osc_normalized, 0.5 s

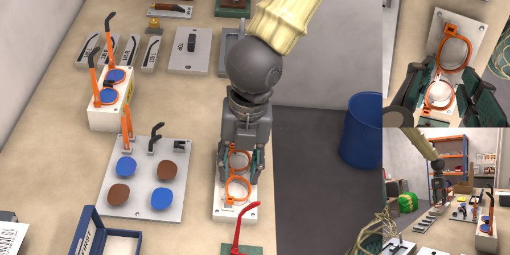R 598 183 57, 0 1 -100, -99 -14 0, 43. Camera 566 748 684, 16 -71 -69, -97 -24 2

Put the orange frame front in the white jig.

[0.005, -0.009, -0.073, 0.000, 0.000, -0.001, 0.29]
